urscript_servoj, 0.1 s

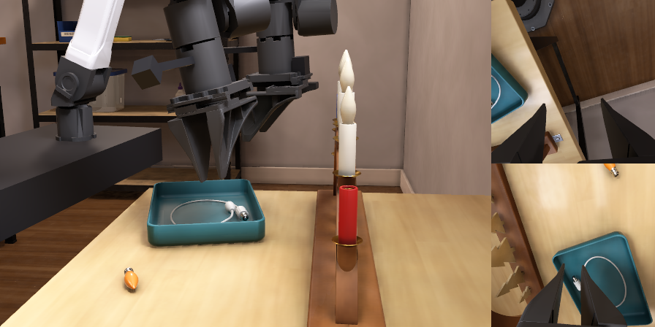R joints 47 49 56 65 99 -37, 426 13 89, 23 2 -97, -97 12 -23, 23. L joints 1 22 98 57 91 -2, 392 299 87, 6 2 -100, 5 100 2, 75. Camera 675 -632 257, -30 93 -23, 95 30 -1
servoj([0.8167, 0.8545, 0.9716, 1.1391, 1.7241, -0.6484]) # right
rq_move(177) # right
servoj([0.0196, 0.3903, 1.7060, 0.9885, 1.5924, -0.0343]) # left
rq_move(0) # left

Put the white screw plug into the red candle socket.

servoj([0.8852, 1.0085, 0.7184, 1.2114, 1.7362, -0.7924]) # right
